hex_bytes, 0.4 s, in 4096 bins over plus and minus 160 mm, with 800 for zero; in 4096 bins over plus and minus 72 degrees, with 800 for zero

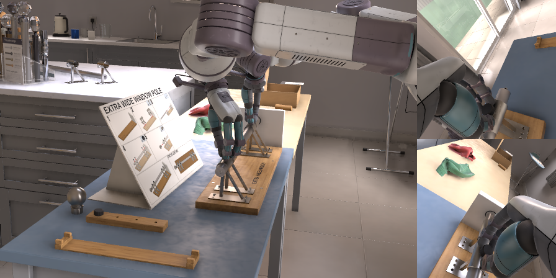R 157 390 1775, 1 100 6, 26 -6 96, 13, tips 15 41 153, 34 72 154, 10 77 156. L 58 391 1351, 5 100 -4, -53 6 85, 12, tips 20 -42 152, 34 -78 155, 8 -71 153. Base. Camera 533, 1 26 97, 100 -3 0

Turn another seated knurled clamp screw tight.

8017FF7FC7FA7E9933FFF8008008008008008007FC7F27F97FC80280180C814938FF5800800800800800800800800800800800800
